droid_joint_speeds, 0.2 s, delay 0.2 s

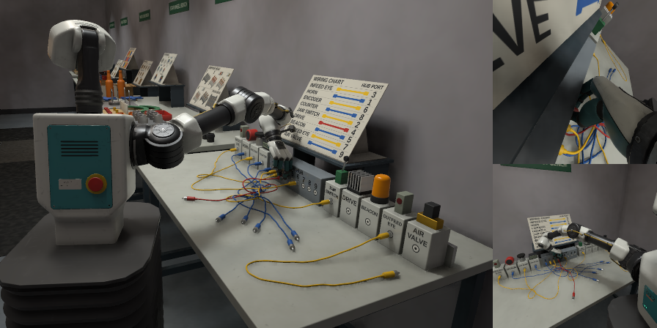R joints -52 134 40 -49 94 -53, 442 -594 53, -1 4 -100, -93 -36 0, 9, tips 12 33 124, 23 56 125, 6 56 125, -10 43 56, -22 42 51. Torso joints 193. Base. Camera -925 -277 522, 95 -12 -29, -12 -99 3

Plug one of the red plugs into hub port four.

[-0.09, 0.01, -0.14, 0.05, 0.03, -0.08, 1.00, 0.000, 0.000, 0.000, 0.000, 0.000, 0.000, 0.000, 0.000, 0.000, 0.000, 0.000, 0.000, 0.000, 0.000, 0.000, 0.000, 0.000, 0.000, 0.00]
